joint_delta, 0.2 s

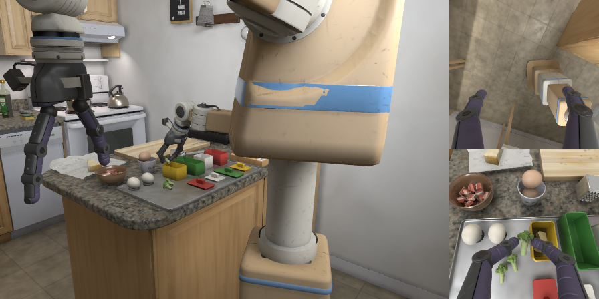R joints 13 6 13 86 16 -68 90, 481 -463 1003, 47 -27 -84, -49 -87 0, 20, tips 0 -17 146, 0 20 147. L joints 114 48 -102 133 -84 16 -95, 294 286 1221, 0 0 -100, 0 -100 0, 126, tips 0 75 146, 0 -74 147. Torso joints 742. Base. Camera -10 661 1376, 22 -94 -27, -97 -23 1

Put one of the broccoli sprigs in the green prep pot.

R520513622463389517487485t500504499i500494499 B500500500
